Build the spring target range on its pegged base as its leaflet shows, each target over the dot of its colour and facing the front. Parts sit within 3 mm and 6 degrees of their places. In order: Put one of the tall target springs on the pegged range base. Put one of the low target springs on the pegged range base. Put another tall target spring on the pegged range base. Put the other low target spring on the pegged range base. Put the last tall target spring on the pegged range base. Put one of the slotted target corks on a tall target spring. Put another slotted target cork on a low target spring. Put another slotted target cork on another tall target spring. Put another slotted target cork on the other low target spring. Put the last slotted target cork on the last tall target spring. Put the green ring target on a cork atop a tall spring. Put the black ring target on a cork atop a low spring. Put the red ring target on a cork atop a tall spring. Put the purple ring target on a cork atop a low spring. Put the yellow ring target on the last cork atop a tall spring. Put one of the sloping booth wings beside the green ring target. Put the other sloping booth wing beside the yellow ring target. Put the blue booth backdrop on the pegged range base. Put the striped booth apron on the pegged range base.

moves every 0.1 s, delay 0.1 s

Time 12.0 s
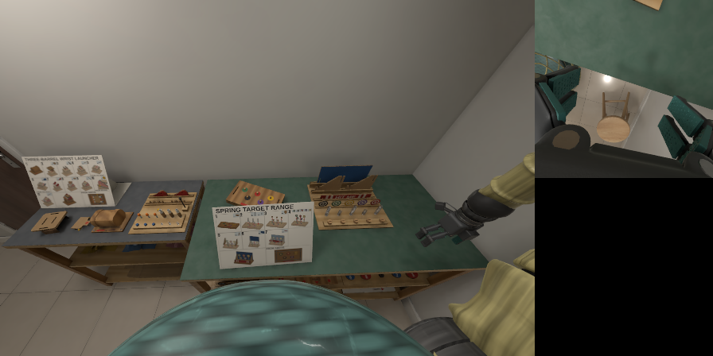C546 R660662326499600500600501508112e629491301

hold
hold
R497494502 B500500500
R494489504
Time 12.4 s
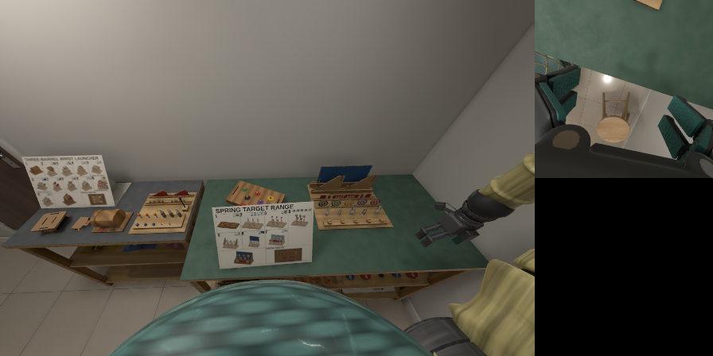C546 R659661326499600500600501508112e629490301

R489488508
R483491512
R478495516
R475499519500501500500
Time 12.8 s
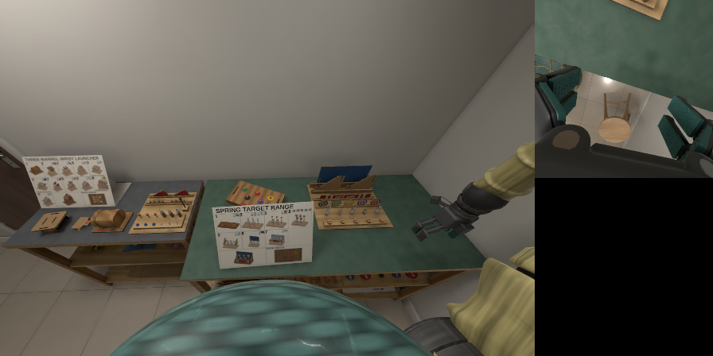C546 R653658332500600500600500508112e622487304

R471503523
R467505526500501500460
R462508528501502500460
R459510531501503500460
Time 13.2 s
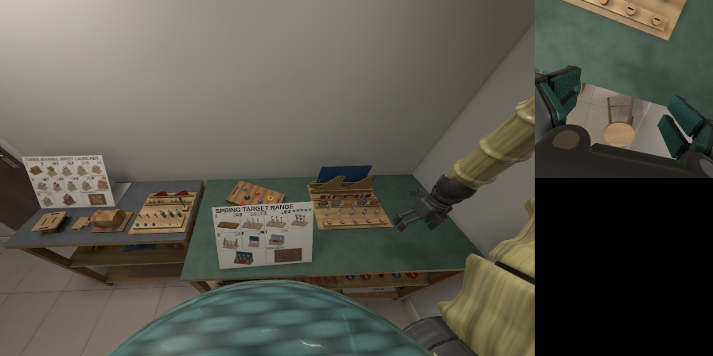C546 R638660343500600500600500506096e612488315

R458511532501502500460
R458511532501501500464
R458511532
R458512533
